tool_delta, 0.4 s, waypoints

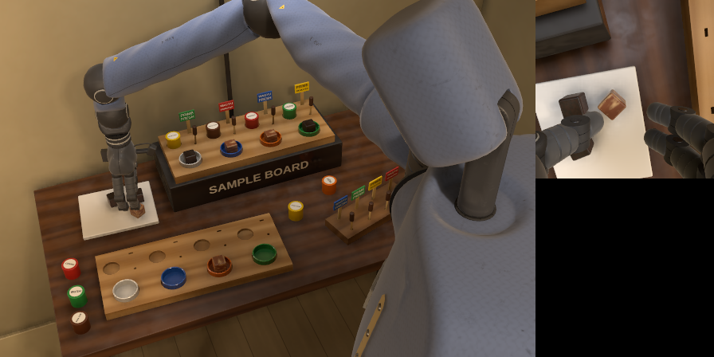R -397 1202 1301, 1 100 -1, 5 -1 -100, 44, tips 0 -34 177, 15 32 178, -15 32 178. Base. Camera 1298, -2 66 75, 100 4 0

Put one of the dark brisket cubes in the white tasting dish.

R429439509502500446499t500500500i500501500m500500500
